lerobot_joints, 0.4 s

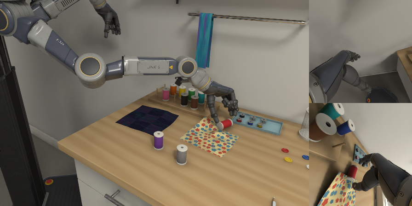R joints 22 63 -44 32 29 -39 -29, 768 -347 949, 24 -44 -87, 91 40 5, 66, tips 15 6 124, 24 87 125, 6 87 125, -10 40 66, -21 39 60. L joints -90 83 61 109 -114 -91 40, 384 92 1171, 4 -6 -100, -46 -88 4, 96, tips 15 12 123, 21 -106 124, 4 -106 125, -13 -107 122, -28 -104 102. Torso joints 658. Camera 401 -1060 1364, 14 89 -43, 99 -15 0
{"right_j1.pos": 22.2, "right_j2.pos": 63.0, "right_j3.pos": -43.8, "right_j4.pos": 32.0, "right_j5.pos": 28.9, "right_j6.pos": -39.2, "right_j7.pos": -29.4, "right_grip.pos": 69, "right_thumb_x.pos": 15.3, "right_thumb_y.pos": 6.0, "right_thumb_z.pos": 124.5, "right_index_x.pos": 23.9, "right_index_y.pos": 87.5, "right_index_z.pos": 125.4, "right_middle_x.pos": 6.4, "right_middle_y.pos": 87.4, "right_middle_z.pos": 125.4, "right_ring_x.pos": -10.0, "right_ring_y.pos": 40.3, "right_ring_z.pos": 66.2, "right_little_x.pos": -21.3, "right_little_y.pos": 38.9, "right_little_z.pos": 60.0, "left_j1.pos": -89.7, "left_j2.pos": 83.4, "left_j3.pos": 61.1, "left_j4.pos": 108.7, "left_j5.pos": -114.2, "left_j6.pos": -90.9, "left_j7.pos": 39.8, "left_grip.pos": 100, "left_thumb_x.pos": 15.0, "left_thumb_y.pos": 12.0, "left_thumb_z.pos": 123.1, "left_index_x.pos": 21.1, "left_index_y.pos": -105.7, "left_index_z.pos": 124.2, "left_middle_x.pos": 4.0, "left_middle_y.pos": -106.2, "left_middle_z.pos": 125.3, "left_ring_x.pos": -12.6, "left_ring_y.pos": -106.9, "left_ring_z.pos": 121.5, "left_little_x.pos": -28.2, "left_little_y.pos": -104.4, "left_little_z.pos": 102.2, "t1.pos": 658.3}

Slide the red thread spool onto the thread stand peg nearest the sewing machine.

{"right_j1.pos": 21.0, "right_j2.pos": 62.0, "right_j3.pos": -43.5, "right_j4.pos": 28.3, "right_j5.pos": 29.0, "right_j6.pos": -35.4, "right_j7.pos": -30.1, "right_grip.pos": 69, "right_thumb_x.pos": 15.3, "right_thumb_y.pos": 6.1, "right_thumb_z.pos": 124.5, "right_index_x.pos": 23.9, "right_index_y.pos": 87.7, "right_index_z.pos": 125.4, "right_middle_x.pos": 6.6, "right_middle_y.pos": 87.5, "right_middle_z.pos": 125.3, "right_ring_x.pos": -10.1, "right_ring_y.pos": 40.3, "right_ring_z.pos": 65.6, "right_little_x.pos": -21.0, "right_little_y.pos": 38.9, "right_little_z.pos": 60.0, "left_j1.pos": -89.8, "left_j2.pos": 83.4, "left_j3.pos": 61.0, "left_j4.pos": 108.7, "left_j5.pos": -114.2, "left_j6.pos": -90.9, "left_j7.pos": 39.8, "left_grip.pos": 100, "left_thumb_x.pos": 15.0, "left_thumb_y.pos": 12.0, "left_thumb_z.pos": 123.1, "left_index_x.pos": 21.1, "left_index_y.pos": -105.7, "left_index_z.pos": 124.2, "left_middle_x.pos": 4.0, "left_middle_y.pos": -106.2, "left_middle_z.pos": 125.3, "left_ring_x.pos": -12.6, "left_ring_y.pos": -106.9, "left_ring_z.pos": 121.5, "left_little_x.pos": -28.2, "left_little_y.pos": -104.4, "left_little_z.pos": 102.2, "t1.pos": 658.3}
